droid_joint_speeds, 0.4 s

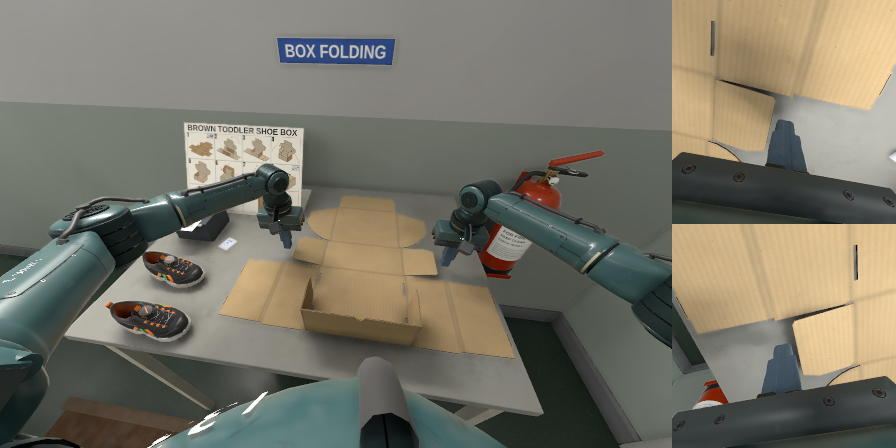R joints 69 33 -76 70 75 -85 35, 557 -216 45, 0 4 -100, 0 100 4, 0. L joints 71 34 -80 71 77 -83 37, 555 220 46, 0 -4 -100, -1 100 -4, 0. Torso joints 415. Base. Head 9 41. Camera 112 13 531, 74 11 -66, 15 -99 0

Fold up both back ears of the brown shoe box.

[-0.17, 0.04, 0.11, -0.10, 0.13, 0.23, -0.21, 1.00, -0.18, 0.04, 0.11, -0.11, 0.14, 0.22, -0.22, 1.00, 0.001, 0.000, 0.000, 0.000, 0.00, 0.00]
